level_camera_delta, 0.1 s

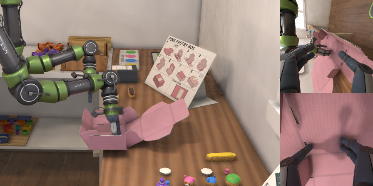R -72 810 1604, 15 99 3, -5 -2 100, 70, tips 0 -44 145, 12 42 146, -12 43 147. L -199 698 1806, 10 40 -91, -5 92 40, 60, tips 0 39 145, 12 -38 146, -12 -38 146. Base. Camera 1690, 1 36 93, 100 -3 0

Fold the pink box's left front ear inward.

R500511500500500500505t500499500i500509502m500500500 L466528506493513500501t500501500i500500500m500500500 B500500500
